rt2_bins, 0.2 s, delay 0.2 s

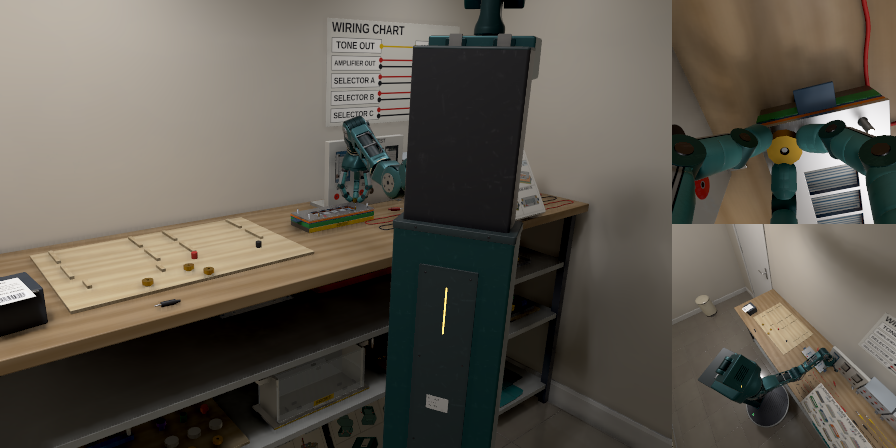R 447 449 60, 0 0 -100, -96 -30 0, 20, tips 0 -18 152, 16 9 151, -15 9 151. Base. Camera -1172 -204 503, 87 39 -29, 41 -91 2

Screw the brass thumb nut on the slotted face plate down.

0 128 128 128 127 130 46 221 128 127 130 128 128 128 127 129 130 128 128 128
